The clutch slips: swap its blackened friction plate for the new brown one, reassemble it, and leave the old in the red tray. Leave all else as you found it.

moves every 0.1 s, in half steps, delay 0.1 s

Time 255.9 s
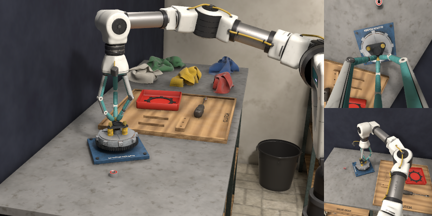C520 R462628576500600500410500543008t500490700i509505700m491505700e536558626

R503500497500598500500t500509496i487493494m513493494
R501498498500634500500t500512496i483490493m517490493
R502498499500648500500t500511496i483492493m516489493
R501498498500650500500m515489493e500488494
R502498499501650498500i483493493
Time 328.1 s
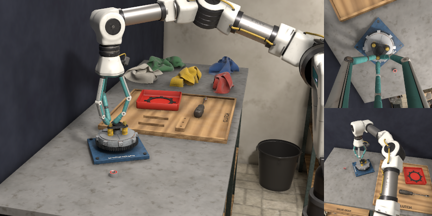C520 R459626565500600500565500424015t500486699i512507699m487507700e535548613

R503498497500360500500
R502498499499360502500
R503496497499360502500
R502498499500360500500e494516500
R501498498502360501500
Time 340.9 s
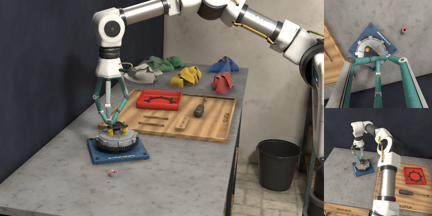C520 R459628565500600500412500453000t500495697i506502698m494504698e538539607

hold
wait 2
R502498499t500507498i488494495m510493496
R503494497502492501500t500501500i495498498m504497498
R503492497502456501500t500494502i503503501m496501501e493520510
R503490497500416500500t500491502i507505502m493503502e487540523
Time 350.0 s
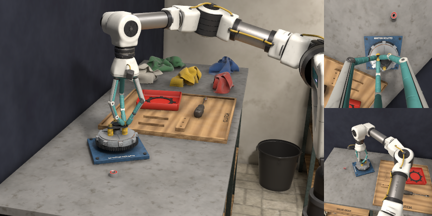C520 R470628568500600500416500554006t500491699i508504699m492506699e537557627

R502498499500648500500i483492493
R502496499502648501500
R502498499500648500500i483493493
R502498499500648500500
R502498499500650500500e502484494
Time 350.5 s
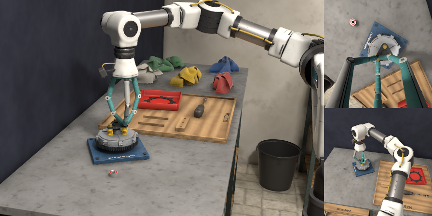C520 R470628568500600500498500600005t500491699i508503699m492505699e538554626

R503498497500650500500
R503498497500650500500
R503498497500648500500
R503498497500648500500
R503496497500648500500i483494494m513491494
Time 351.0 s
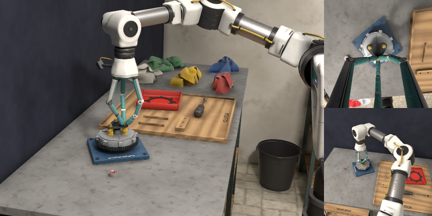C520 R470628568500600500589500546005t500491699i508503699m492505699e539550625

R503496497500648500500e503482490
R503498497500650500500
R503498497500650500500
R503498497500650500500t500510496i484495494m512492494e502480486
R503498497500648500500t500511496i483495494m514491494
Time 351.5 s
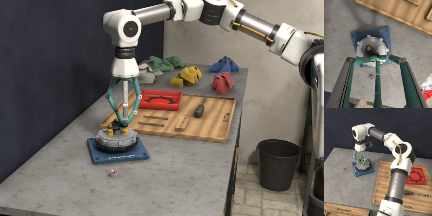C520 R470628568500600500581500441005t500491699i508504699m492505699e540545623

R503498497500648500500t500510496i484495494m512492494
R503498497500648500500t500511496i484494494m514492494
R501498496500648500500e505476483
R501496496500648500500
R501496496500644500500
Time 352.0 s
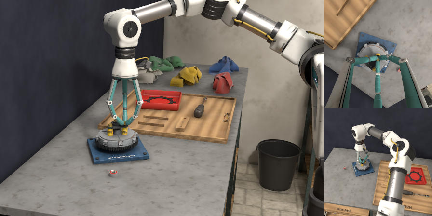C520 R470628568500600500485500401005t500491699i507504699m491504699e541539620

R501498498500618500500
R501498498500590500500
R501498498500566500500t500509497i487495495m512493495
R502498499500558500500t500507498i489496496m510495496
R503498497500554500500e508464465
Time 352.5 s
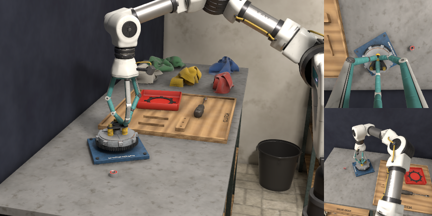C520 R470628568500600500425500434005t500491699i507504699m491504699e542536617

R503498497500542500500e513452454
Rm511494496
R501498498500510500500
Rt500508497i488495496m512493495
hold
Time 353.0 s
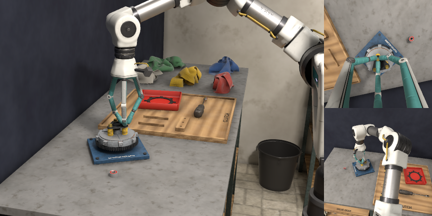C520 R470628568500600500414500449005t500491699i507505699m491505699e544529611

Rt500507498i489495496m510494496
Rm511494496
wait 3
R501494498t500505498i493497497m507496497
R501490498499492502500t500501500i498499500m502499500
R501484498499450502500t500499500i501500500m499500500e493524525
R502480499499404502500t500499500i501501500m499501500e483548543
R502486499502368501500t500499499i501501499m498501499e480568555
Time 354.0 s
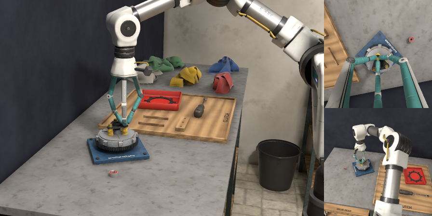C520 R470627567500600499423499437007t500490699i508505700m490505699e544532615

R500492500502356501500t500497500i504503500m497502500e479566544
R501496498502352501500t500497500
R501496498500350500500t500497500
R502498499500350500500i501500500
R502500499500350500500
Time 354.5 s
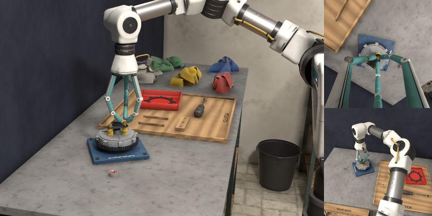C520 R470626568500600500518500402015t500486699i512507700m488507699e541542622

R502498499502350501500
R503498497502350501500t500500501e493522504
R501498496502350501500
R501498496500350500500
R501498496500350500500
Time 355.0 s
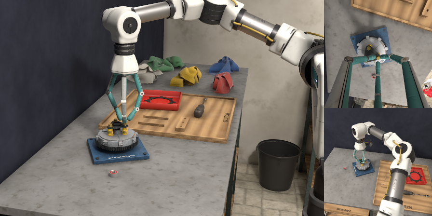C520 R470626568500600500596500473016t500485700i513507700m488507699e539547624

R502498499500350500500
R502498499500350500500
R502498499500350500500e496518505
R501498498500350500500
R501498496500350500500
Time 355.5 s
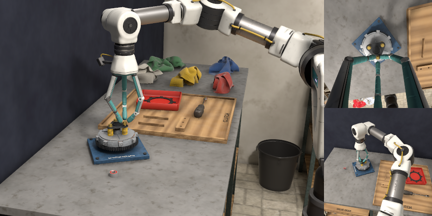C520 R470626568500600500567500574016t500485700i513507700m488507699e538551625

R503498497500350500500
R502498499500350500500
R502498499500350500500
R503496497500350500500e499514504
R501498496500350500500
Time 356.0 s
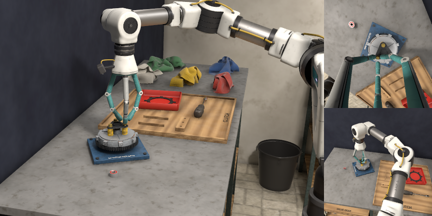C520 R470626568500600500463500593016t500485700i513507700m488507699e537555626

R501498496500350500500
R501498498500350500500
R502500499500350500500
R502506499500350500500e497518503
R503512497500358500500
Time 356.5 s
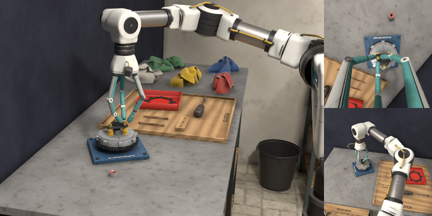C520 R470626568500600500400500508016t500485700i513507700m488507699e537558627

R501512496500400500500
R501506498500448500500
hold
hold
hold
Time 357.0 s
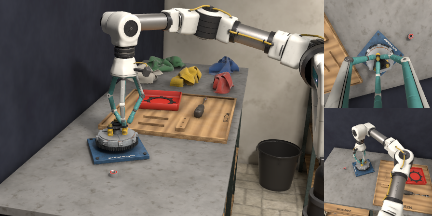C520 R470628568500600500411500454016t500485700i513507700m488507699e537560627

R503500497t500504500i497498500m502499501
Rt500506500i495497500m503498501
R503502497t500506500m504498500
R501502496500508500500t500506500i495497500m505497500
R501502498500548500500t500504498i495497498m504498498
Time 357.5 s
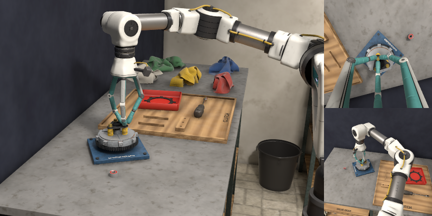C520 R470628568500600500411500455007t500491701i509505700m491505700e537560627

R501502498500596500500t500509496i489494495m509495496
R501502498500632500500t500513494i484491492m513492494e501492498
R501500498500646500500t500513495i484491493m514492494
R501498498500650500500
R501498498500650500500
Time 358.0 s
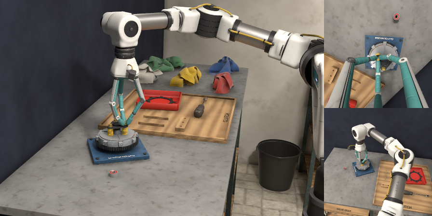C520 R470628568500600500408500539005t500492699i508504699m492505699e537558627

R501498498500650500500m513491494e501488496
R501498498500650500500
R502498499500652500500
R502498499500650500500
R502498499500650500500e502482494
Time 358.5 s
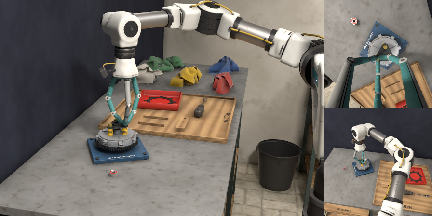C520 R470628568500600500495500600005t500492699i508504699m492505699e538555626

R502498499500650500500
R502498499502650499500
R502498499500650500500
R502498499500650500500
R502498499500650500500
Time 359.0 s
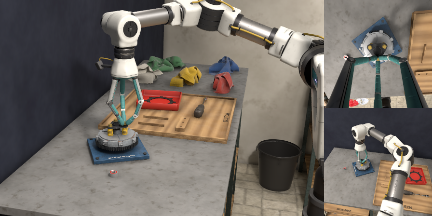C520 R470628568500600500587500549005t500492699i508504699m492504699e538551625

R502498499500650500500
R502498499500650500500
R502498499500650500500e505478491
R502498499500650500500
R503498497501650498500
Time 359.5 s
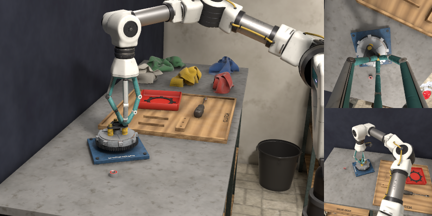C520 R470628568500600500583500444005t500492699i508504699m492505699e540547624

R503498497500652500500
R503498497500652500500
R503498497500650500500e504476485
R501498496500650500500
R501498496500644500500
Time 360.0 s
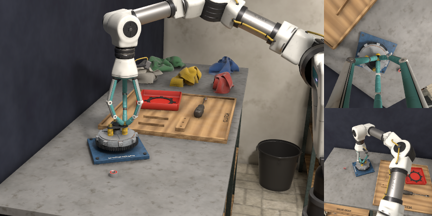C520 R470628568500600500485500401005t500492699i508504699m492505699e541541621

R501498496500620500500
R501498498500590500500
R501498498500568500500i484491493m512491495
R501498496500558500500e504484487
R504498495500554500500e513450456
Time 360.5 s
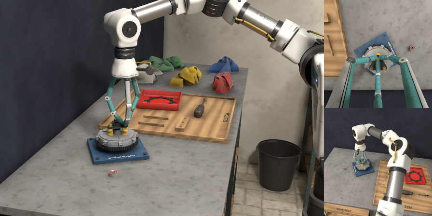C520 R470629568500600500425500434005t500492699i508504699m492504699e542538619

R503498497500542500500e517440447
R501498498
R501498498500510500500
hold
hold
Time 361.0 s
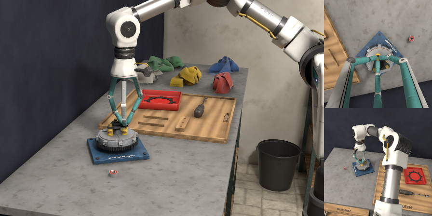C520 R470628568500600500414500449005t500492699i507505699m491504699e544530612

R501494498t500511496i487491493m512493495
R501490498500492500500t500505498i494496497m505497498
R501486498500450500500t500499500i501500500m499500500e495524526
R503482497499404502500t500499500i501500500e485546544
R502484499499368502500t500499500i501501500m499501500e479562550
R502492501500354500500t500497500i503502500m498502500e481564544
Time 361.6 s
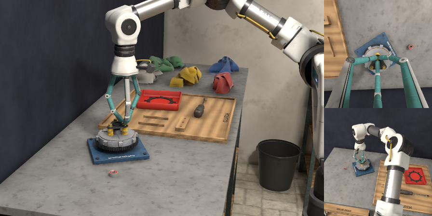C520 R470626567500600499444499417007t500490699i509505699m490504699e543535617

R500496500502352501500t500496500i504502500m498502500e482558532
R501498498502350501500m498502500
R501498496502350501500
R503498497500350500500t500499500e491528510
R503498497500350500500
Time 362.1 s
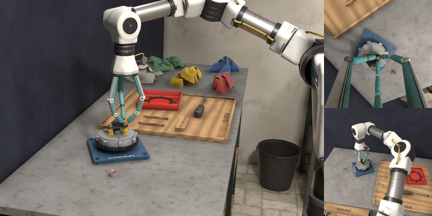C520 R470626568500600500550500413015t500486699i512507699m487507699e540544622

R502498499500350500500
R502498499500350500500
R501498498500350500500
R501498496500350500500e494518505
R503498497500350500500
